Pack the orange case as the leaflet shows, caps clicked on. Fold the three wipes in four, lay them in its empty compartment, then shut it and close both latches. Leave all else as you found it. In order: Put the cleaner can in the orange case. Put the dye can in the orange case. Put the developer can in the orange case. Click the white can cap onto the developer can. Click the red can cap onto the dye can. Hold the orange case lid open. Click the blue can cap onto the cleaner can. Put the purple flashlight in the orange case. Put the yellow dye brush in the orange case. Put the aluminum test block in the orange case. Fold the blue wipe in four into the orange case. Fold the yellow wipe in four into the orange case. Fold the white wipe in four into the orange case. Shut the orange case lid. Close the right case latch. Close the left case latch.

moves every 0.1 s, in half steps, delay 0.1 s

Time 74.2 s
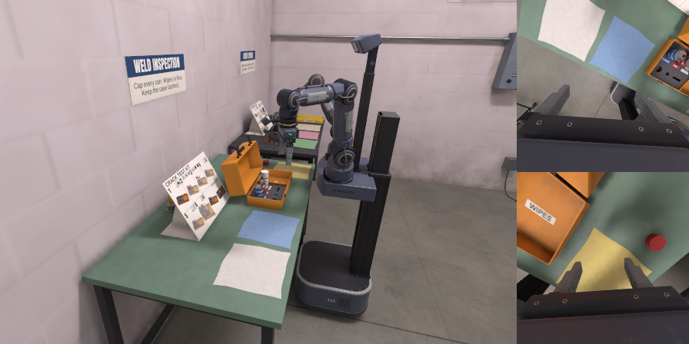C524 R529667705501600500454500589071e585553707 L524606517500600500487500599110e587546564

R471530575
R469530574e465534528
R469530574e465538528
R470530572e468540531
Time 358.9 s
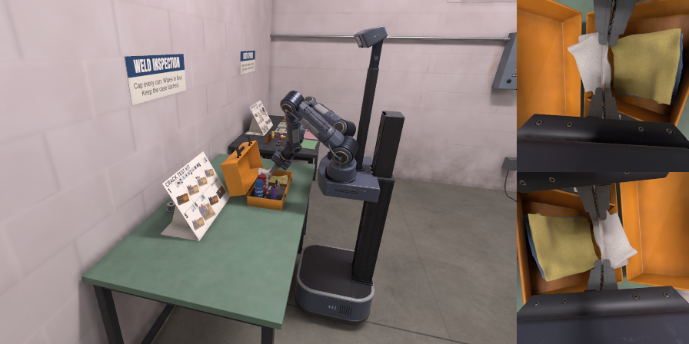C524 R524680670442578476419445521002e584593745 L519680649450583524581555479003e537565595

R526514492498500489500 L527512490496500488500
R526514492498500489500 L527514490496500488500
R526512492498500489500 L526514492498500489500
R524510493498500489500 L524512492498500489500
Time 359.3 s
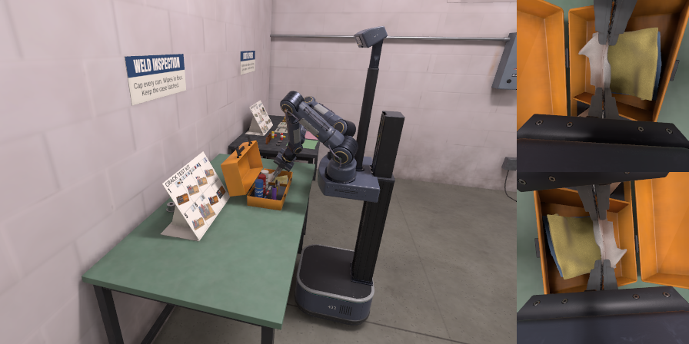C524 R530683668448582475415453522002e583593744 L525683648458588522585547478003e537565596

R522512493498500489500 L522510493497500490500
R522512493497500490500 L519510494497500490500
R522510493497500490500 L520512492497500490500
R519510494499500491500 L520510492497500490500
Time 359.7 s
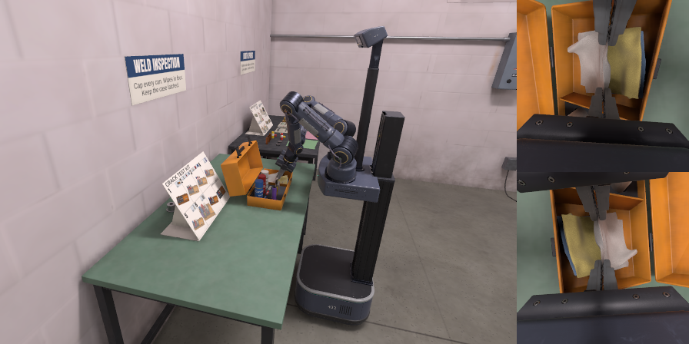C524 R534686667454585473411460523002e583592744 L529686647464591520588540477003e537566596

R517508493498500493500 L519510494498500493500
R512506496 L512506496499500496500
R507502498501500498500
hold
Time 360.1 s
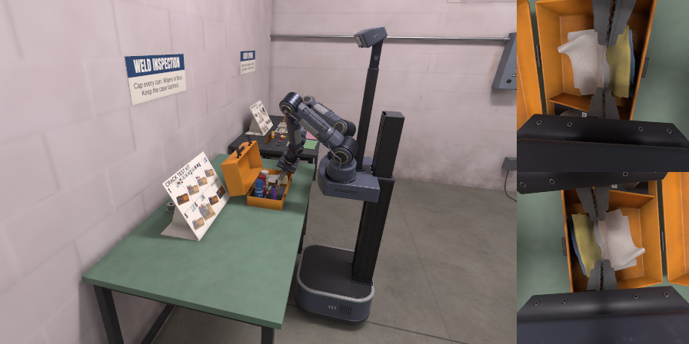C524 R538688666459587472409465524002e582592743 L533688646470593519591534476003e537566597

hold
hold
R505500498499500497500 L507500498499500497500
R510500497499500497511 L510500497499500497511
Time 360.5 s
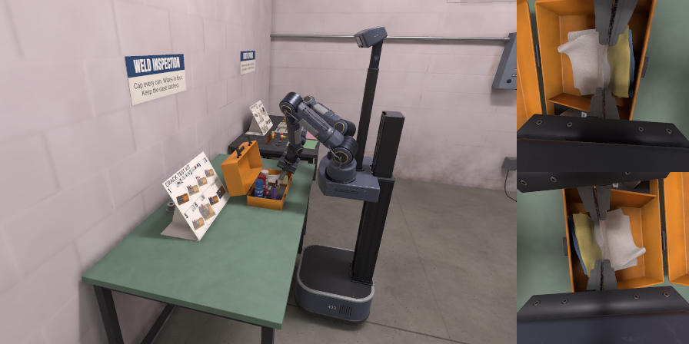C524 R538688666460587472409466523002e582592743 L533688646470593519591534476003e537566596

R510500497499500497500 L508500496
R505498498501500498513 L506500496500500500513
R505496498500500500500 L505498498
R505494498 L507494498
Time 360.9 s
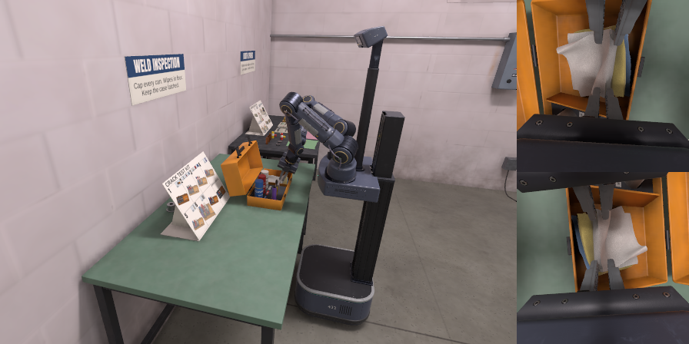C524 R540688666462588471408468524015e582591743 L534688645471594518591533476016e537566597

R510492497 L511492498
R513490494 L515490495
R515488495501500498500 L515486495499500497500
R517482495499500496503 L515482495499500496503e520476498
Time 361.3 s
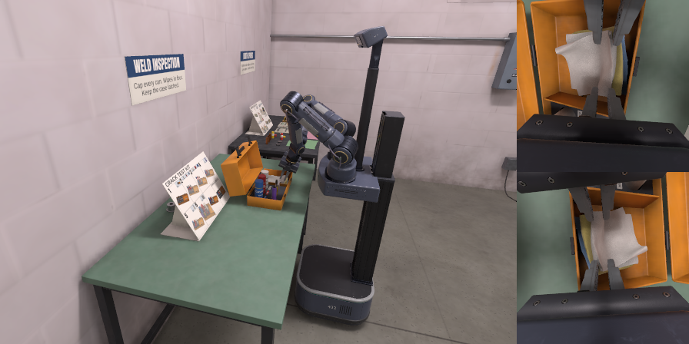C524 R541687665461588471408468524015e583591743 L536687645471594518591533476016e538565596

R517472495498500495500 L515474495498500493500e526470492
R513466494498500493507 L513466494496500492507
R508456496498500487500 L508454496496500488500
R503442499495500483508e530420468 L503442499497500484509
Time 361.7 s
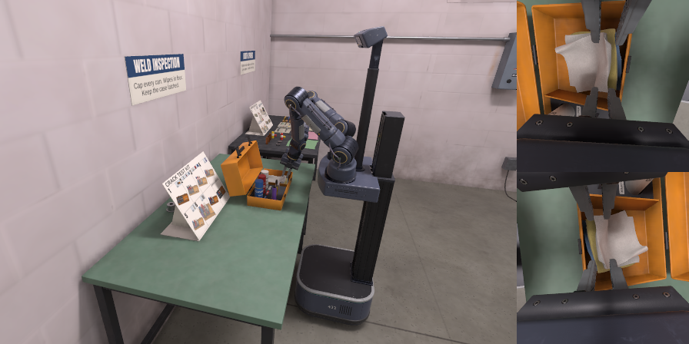C524 R544682664465589470407472524022e585582741 L539682644475595517593528476022e543559594

R494434500495500483500e538454494 L496436501496500482500
R489434500496500482509e535486510 L491434501496500482509
R487438502494500481500e526504516 L486438504496500482500
R487446502493500483500e516510516 L484446503495500483500
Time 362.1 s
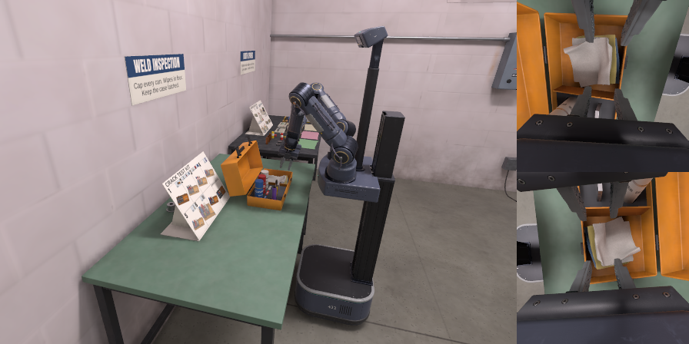C524 R543668665477592468404484525039e592570738 L538668644488598514596515475040e546554582

R491466501496500488500 L490466503
R498488499 L497490501499500496500
hold
hold
